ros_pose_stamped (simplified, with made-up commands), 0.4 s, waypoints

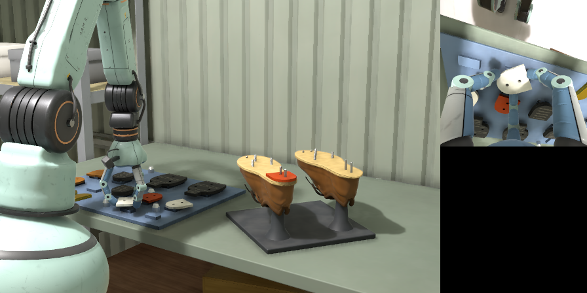R 280 97 819, 1 1 -100, 24 97 1, 51, tips 0 -34 146, 29 17 146, -29 17 146. Base. Camera -780 -982 1295, 78 59 -23, 60 -80 -1
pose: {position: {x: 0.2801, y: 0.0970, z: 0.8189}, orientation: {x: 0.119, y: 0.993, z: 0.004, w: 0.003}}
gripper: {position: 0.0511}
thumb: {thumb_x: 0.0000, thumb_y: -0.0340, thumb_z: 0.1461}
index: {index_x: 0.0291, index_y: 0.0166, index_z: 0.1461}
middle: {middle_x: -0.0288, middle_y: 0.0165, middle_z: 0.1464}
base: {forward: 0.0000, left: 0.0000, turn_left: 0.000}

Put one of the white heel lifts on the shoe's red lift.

pose: {position: {x: 0.2830, y: 0.0683, z: 0.8821}, orientation: {x: 0.167, y: 0.986, z: 0.000, w: 0.005}}
gripper: {position: 0.0367}
thumb: {thumb_x: 0.0000, thumb_y: -0.0253, thumb_z: 0.1438}
index: {index_x: 0.0175, index_y: 0.0104, index_z: 0.1429}
middle: {middle_x: -0.0167, middle_y: 0.0092, middle_z: 0.1423}
